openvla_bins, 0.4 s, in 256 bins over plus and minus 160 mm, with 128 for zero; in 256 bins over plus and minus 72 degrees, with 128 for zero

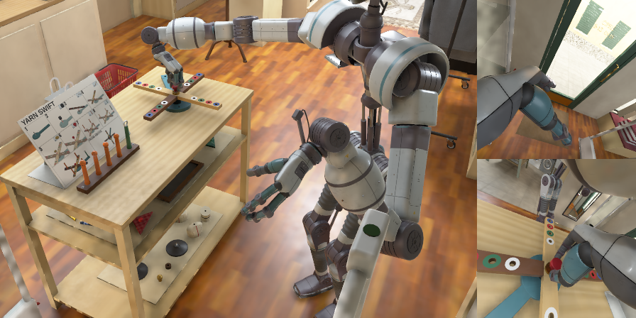R -300 -347 2226, 2 81 59, 69 42 -60, 15, tips 20 33 153, 23 83 154, 9 54 85. L 31 84 1210, -82 37 43, 8 -68 73, 119, tips 21 14 152, 30 -130 154, 6 -130 154. Base. Camera 1182, 1 -80 -61

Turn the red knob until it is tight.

128 128 128 128 174 163 0 128 128 128 128 128 128 128 128 125 128 128 128 128 128 128 255 128 128 128 128 128 128 128 128 128 128 128 128
